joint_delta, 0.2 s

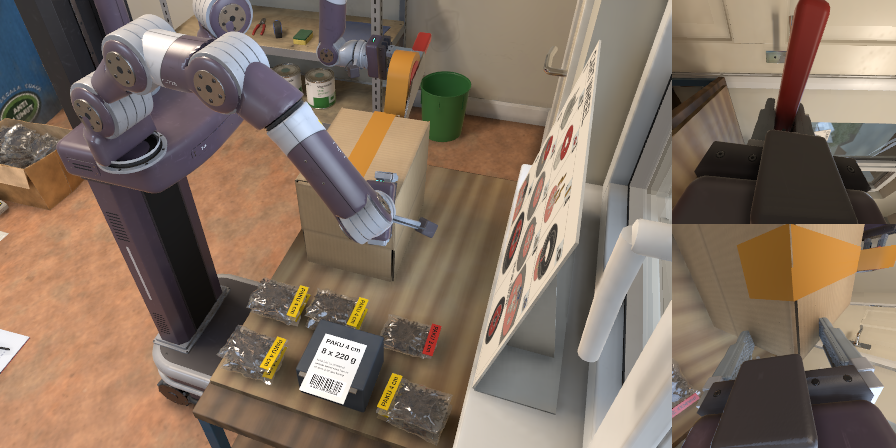R joints 9 48 28 64 -126 -71 -49, 516 -86 208, -10 79 -61, -8 61 79, 94. L joints 52 35 53 97 -53 -93 76, 444 388 242, 100 -3 0, 0 -17 99, 26. Torso joints 751. Base. Camera 744 -815 896, -30 66 -69, 93 36 -6

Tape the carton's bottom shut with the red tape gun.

R492496505507488528511500 L497498499503505499505491 B500500500
